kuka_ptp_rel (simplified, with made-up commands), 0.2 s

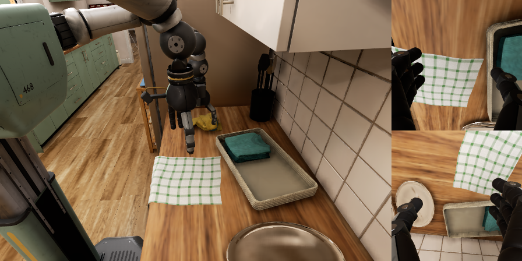R joints 122 17 -116 105 -67 25 73, 495 -62 1209, -1 0 -100, -22 97 0, 102, tips 0 -62 146, 23 58 147, 0 58 147, -23 58 147. L joints 100 38 -115 97 -71 6 -33, 541 232 1068, -1 0 -100, 100 -2 -1, 101, tips 0 61 146, 23 -58 147, 0 -58 147, -23 -58 147. Torso joints 917. Base. Camera 524 -529 1524, 0 84 -55, 100 -3 -4

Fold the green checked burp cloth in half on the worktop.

R: PTP_REL {A1 -1.50, A2 -1.00, A3 -1.80, A4 -1.38, A5 1.79, A6 -1.43, A7 -7.62}
R: GRIP(86.7)
R: SET_thumb({thumb_x 0.0, thumb_y 3.3, thumb_z 0.1})
R: SET_index({index_x 0.0, index_y -6.6, index_z -0.1})
R: SET_middle({middle_x 0.0, middle_y -6.6, middle_z -0.1})
R: SET_ring({ring_x 0.0, ring_y -6.6, ring_z -0.1})
L: PTP_REL {A1 -0.81, A2 -1.37, A3 0.07, A4 -1.40, A5 0.45, A6 -0.09, A7 0.09}
L: GRIP(86.4)
L: SET_thumb({thumb_x 0.0, thumb_y -3.1, thumb_z 0.2})
L: SET_index({index_x 0.0, index_y 6.3, index_z 0.0})
L: SET_middle({middle_x 0.0, middle_y 6.3, middle_z 0.0})
L: SET_ring({ring_x 0.0, ring_y 6.3, ring_z 0.0})
